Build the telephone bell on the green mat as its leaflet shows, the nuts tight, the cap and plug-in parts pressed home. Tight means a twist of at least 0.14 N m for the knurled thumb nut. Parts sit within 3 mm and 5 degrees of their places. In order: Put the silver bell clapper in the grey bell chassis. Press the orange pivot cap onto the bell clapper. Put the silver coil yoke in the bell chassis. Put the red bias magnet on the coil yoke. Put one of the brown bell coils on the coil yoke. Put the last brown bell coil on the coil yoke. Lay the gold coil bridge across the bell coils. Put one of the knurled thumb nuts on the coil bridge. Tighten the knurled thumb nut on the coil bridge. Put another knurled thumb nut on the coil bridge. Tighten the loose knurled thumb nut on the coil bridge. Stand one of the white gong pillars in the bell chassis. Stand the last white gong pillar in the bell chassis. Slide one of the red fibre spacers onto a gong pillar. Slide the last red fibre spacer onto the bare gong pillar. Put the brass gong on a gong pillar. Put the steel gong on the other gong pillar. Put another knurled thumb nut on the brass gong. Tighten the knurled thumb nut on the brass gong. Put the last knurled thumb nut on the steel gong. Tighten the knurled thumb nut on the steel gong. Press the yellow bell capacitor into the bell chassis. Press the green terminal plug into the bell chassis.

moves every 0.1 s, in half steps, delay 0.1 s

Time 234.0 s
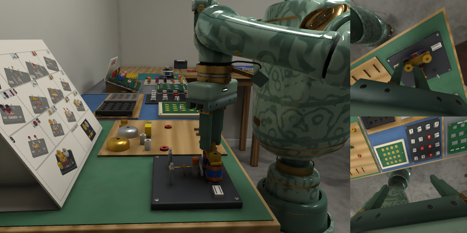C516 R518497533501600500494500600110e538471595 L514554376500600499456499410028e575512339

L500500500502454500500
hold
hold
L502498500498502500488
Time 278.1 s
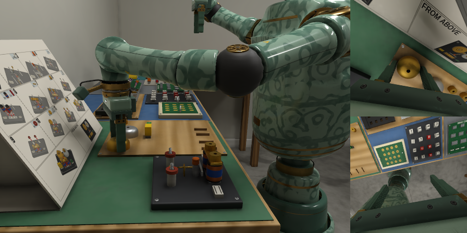C516 R518497533501600500494500600110e538471595 L461568409500600500460500592057e524516375

L502500500
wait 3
L503484495500498500500
L508466489
L520446471500494500500
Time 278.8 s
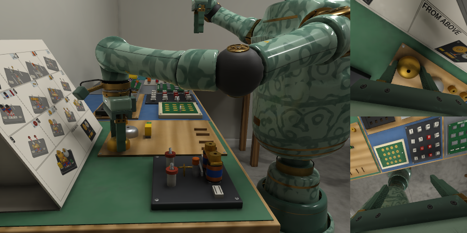C516 R518497533501600500494500600110e538471595 L461567409500600500460500591057e524515374

L536434453500490500500
L549440434500486500500
L555456421500484498500
L559476417500484498500
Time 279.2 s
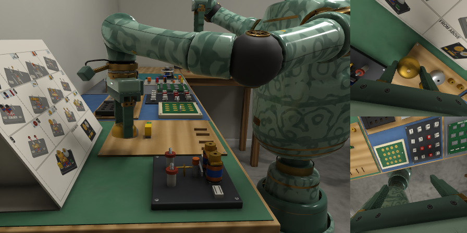C516 R518497533501600500494500600110e538471595 L469554397499600499452500588057e534508360

L559490417500484500500
L559498417500484500500
L559500417502482498500
L559500419502482498500
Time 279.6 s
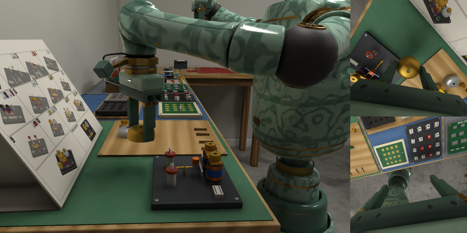C516 R518497533501600500494500600110e538471595 L480551381499600499443500582057e545507350

L557502421500484498500
L551512432498488500500
L539522446500490500500
L522526469
